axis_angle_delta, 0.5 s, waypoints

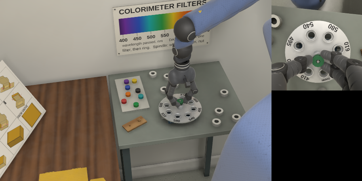R 635 -47 87, 0 0 -100, 31 95 0, 16, tips 0 -20 176, 15 17 178, -15 20 178. Camera -438 681 1226, 69 -33 -64, -47 -88 -5

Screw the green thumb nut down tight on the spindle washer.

position: 0.1 0.0 0.0; rotation: 0.00 -0.05 -1.00 8.7; gripper: 0.1; thumb: 0.0 1.3 -0.5; index: 0.0 -0.6 -0.3; middle: 0.0 -1.2 -0.4
